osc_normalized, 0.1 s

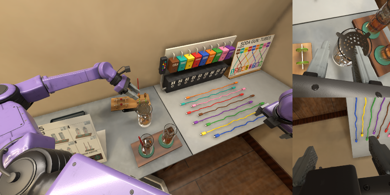R 488 -377 1115, 33 -38 -86, 76 65 0, 94. L 495 221 1050, 12 -72 -69, -97 -23 7, 41. Base. Head 20 51. Camera 122 26 1537, 59 21 -78, 34 -94 0

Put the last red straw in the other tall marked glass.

[0.000, 0.000, 0.000, 0.000, 0.000, 0.000, -1.00, 0.147, 0.100, -0.001, 0.014, -0.017, 0.158, 0.14, 0.000, 0.000, 0.000, 0.000, 0.000]
